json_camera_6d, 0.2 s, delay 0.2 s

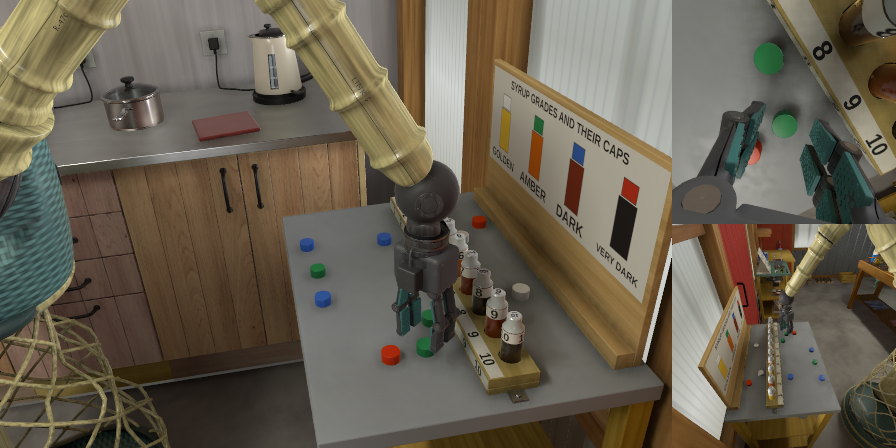R 138 158 907, 7 87 48, 73 29 -62, 49. Base. Camera 1497, -7 -87 -49
{"arm": {"position": [0.138, 0.158, 0.907], "rotation": [0.685, -0.390, 0.616, 0.726, 0.289, -0.624], "gripper": 0.049}, "base": [0.000, 0.000, 0.000]}

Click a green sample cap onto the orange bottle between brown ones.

{"arm": {"position": [0.140, 0.180, 0.919], "rotation": [0.684, -0.391, 0.615, 0.726, 0.289, -0.624], "gripper": 0.049}, "base": [0.000, 0.000, 0.000]}
